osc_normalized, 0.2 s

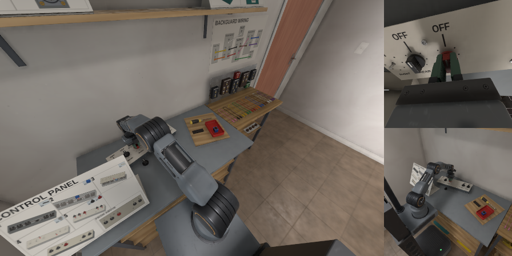R 633 149 87, 0 1 -100, 26 -97 -1, 13. Base. Camera 8 122 750, 59 -39 -71, -54 -84 0

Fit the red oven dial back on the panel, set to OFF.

[0.000, 0.001, -0.045, 0.000, 0.000, 0.000, 1.00, 0.000, 0.000, 0.000]
